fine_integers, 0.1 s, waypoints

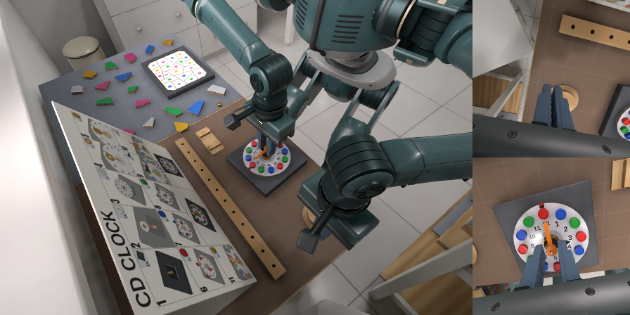R 412 73 827, 0 0 -100, -10 -100 0, 20. L 509 289 858, 1 0 -100, -17 -99 0, 3. Base. Camera 719 321 1332, -38 -45 -81, -71 70 -6
41245,7298,82744,31328,-1565,31,1975,50894,28903,85804,-31259,2694,-146,332,0,0,0

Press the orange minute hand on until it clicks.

41167,7324,83616,31310,-1389,141,1975,50851,28862,85822,-31293,2658,-122,666,13,-9,-2
